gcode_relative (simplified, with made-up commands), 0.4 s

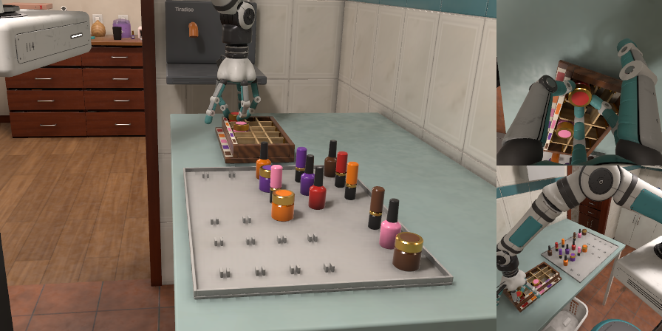R 428 520 61, 0 0 -100, 93 -37 0, 33, tips 0 -24 147, 89 -29 145, 15 21 146, -14 19 147, -90 -30 145. Base. Camera 569 -847 394, -7 94 -33, 100 9 3

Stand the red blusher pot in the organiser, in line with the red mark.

G91 G1 X0.0 Y0.0 Z0.0 A0.0 B0.0 C0.0 S36.9
M100 (thumb) 0.0 -8.7 3.3
M100 (middle) 4.6 5.9 2.3
M100 (ring) -4.3 5.6 2.1
